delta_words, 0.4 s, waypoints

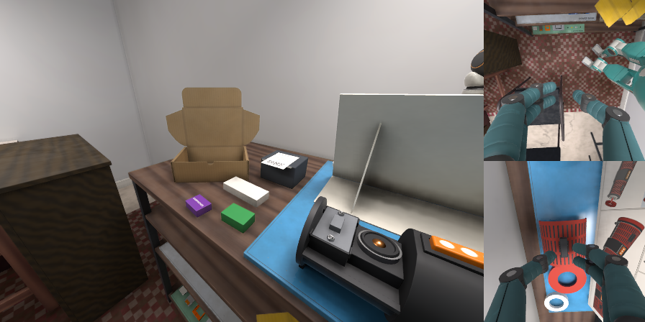R 542 170 401, -1 100 -1, -62 -1 -78, 26, tips 0 -22 145, 12 21 146, -12 21 146. L -298 24 102, 2 100 -1, 70 -2 -71, 25, tips 0 22 145, 12 -20 147, -12 -21 147. Base. Head -9 23. Camera 1077, 0 39 92, 100 0 0

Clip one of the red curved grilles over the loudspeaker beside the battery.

R down 30 away 1 tipaway 0 open 1t500500500i500500500m500500500 L open 1t500500500i500500500m500499500 B500500500
